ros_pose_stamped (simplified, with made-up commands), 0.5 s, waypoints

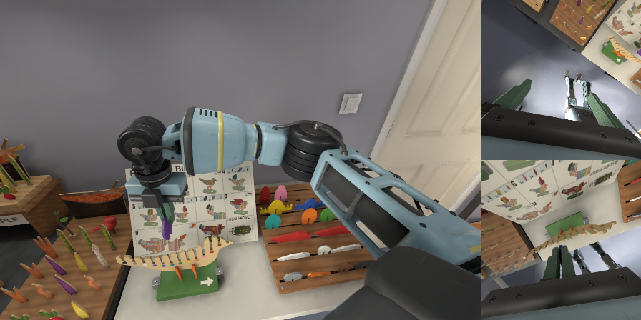R 504 -40 236, -1 0 -100, -49 -87 0, 5. L 344 304 460, 0 0 -100, 0 -100 0, 110. Base. Head -28 32. Camera 143 -43 599, 74 -40 -53, -48 -88 0
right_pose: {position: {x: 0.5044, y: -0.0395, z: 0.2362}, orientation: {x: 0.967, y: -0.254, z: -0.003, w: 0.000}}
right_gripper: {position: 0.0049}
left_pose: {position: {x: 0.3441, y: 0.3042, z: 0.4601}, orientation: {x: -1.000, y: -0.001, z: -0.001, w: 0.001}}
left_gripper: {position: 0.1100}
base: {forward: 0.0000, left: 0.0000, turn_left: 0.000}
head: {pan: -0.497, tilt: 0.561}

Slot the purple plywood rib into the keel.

right_pose: {position: {x: 0.5200, y: 0.0157, z: 0.1939}, orientation: {x: 0.985, y: -0.171, z: 0.001, w: -0.002}}
right_gripper: {position: 0.0003}
left_pose: {position: {x: 0.3441, y: 0.3040, z: 0.4602}, orientation: {x: -1.000, y: -0.001, z: -0.002, w: 0.000}}
base: {forward: -0.0001, left: -0.0002, turn_left: 0.000}
